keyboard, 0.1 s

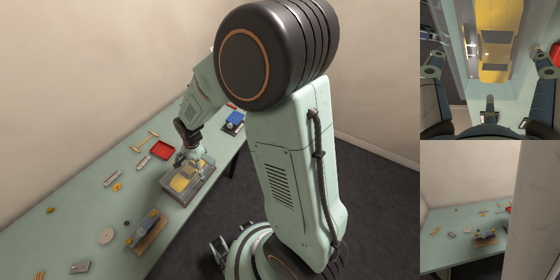R -67 615 339, 0 100 -1, -43 1 90, 142, tips 0 -81 146, 68 44 146, -68 39 149. Base. Camera 697, 0 80 61, 100 0 0

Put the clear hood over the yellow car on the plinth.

> d1 f2 s1 x13
